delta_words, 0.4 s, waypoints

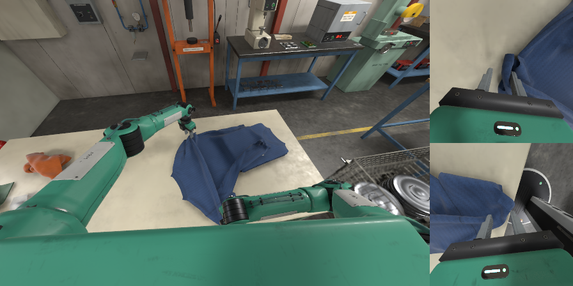R 63 702 110, 0 100 0, 52 0 -85, 41. L -170 703 627, 0 100 0, 76 0 -65, 40. Base. Head -3 52. Camera 1538, 0 79 62, 100 0 0

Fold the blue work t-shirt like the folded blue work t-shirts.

R right 10 up 48 near 1 ccw 2 L left 19 up 42 away 8 ccw 1 B500500500 E500500
